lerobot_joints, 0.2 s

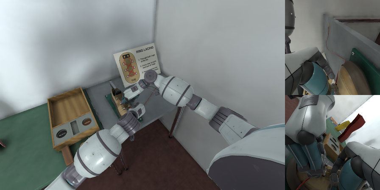R joints 42 41 -36 93 95 -66 -80, 655 -146 915, 25 29 -93, -14 96 26, 0, tips 24 48 133, 28 66 136, 9 56 80. L joints 39 17 -65 111 -9 -61 -23, 599 -157 914, 81 21 -55, -21 98 6, 7, tips 21 -38 153, 24 -77 155, 9 -54 93. Torso joints 554. Base. Head -23 45. Camera 122 -32 1536, 64 -28 -71, -40 -92 0
{"right_j1.pos": 41.7, "right_j2.pos": 40.5, "right_j3.pos": -35.7, "right_j4.pos": 93.1, "right_j5.pos": 94.9, "right_j6.pos": -66.4, "right_j7.pos": -80.0, "right_grip.pos": 0, "right_thumb_x.pos": 24.3, "right_thumb_y.pos": 48.0, "right_thumb_z.pos": 133.0, "right_index_x.pos": 27.6, "right_index_y.pos": 65.6, "right_index_z.pos": 135.6, "right_middle_x.pos": 8.8, "right_middle_y.pos": 55.8, "right_middle_z.pos": 79.8, "left_j1.pos": 39.2, "left_j2.pos": 16.5, "left_j3.pos": -65.0, "left_j4.pos": 111.2, "left_j5.pos": -8.8, "left_j6.pos": -61.5, "left_j7.pos": -22.6, "left_grip.pos": 6, "left_thumb_x.pos": 21.1, "left_thumb_y.pos": -38.2, "left_thumb_z.pos": 153.1, "left_index_x.pos": 23.6, "left_index_y.pos": -77.2, "left_index_z.pos": 154.9, "left_middle_x.pos": 8.6, "left_middle_y.pos": -54.4, "left_middle_z.pos": 92.9, "t1.pos": 554.1, "forward.pos": 0.0, "left.pos": 0.0, "turn_left.pos": 0.0, "pan.pos": -23.3, "tilt.pos": 45.4}

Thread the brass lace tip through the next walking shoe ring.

{"right_j1.pos": 42.2, "right_j2.pos": 41.1, "right_j3.pos": -36.2, "right_j4.pos": 94.8, "right_j5.pos": 93.3, "right_j6.pos": -65.4, "right_j7.pos": -80.2, "right_grip.pos": 0, "right_thumb_x.pos": 25.4, "right_thumb_y.pos": 55.8, "right_thumb_z.pos": 128.9, "right_index_x.pos": 29.1, "right_index_y.pos": 57.6, "right_index_z.pos": 130.6, "right_middle_x.pos": 8.8, "right_middle_y.pos": 55.9, "right_middle_z.pos": 79.7, "left_j1.pos": 37.9, "left_j2.pos": 15.0, "left_j3.pos": -64.6, "left_j4.pos": 111.7, "left_j5.pos": -13.6, "left_j6.pos": -64.3, "left_j7.pos": -20.9, "left_grip.pos": 6, "left_thumb_x.pos": 21.0, "left_thumb_y.pos": -38.3, "left_thumb_z.pos": 153.1, "left_index_x.pos": 23.6, "left_index_y.pos": -77.1, "left_index_z.pos": 154.9, "left_middle_x.pos": 8.6, "left_middle_y.pos": -54.4, "left_middle_z.pos": 93.1, "t1.pos": 554.2, "forward.pos": 0.1, "left.pos": 0.0, "turn_left.pos": 0.0, "pan.pos": -23.2, "tilt.pos": 45.5}
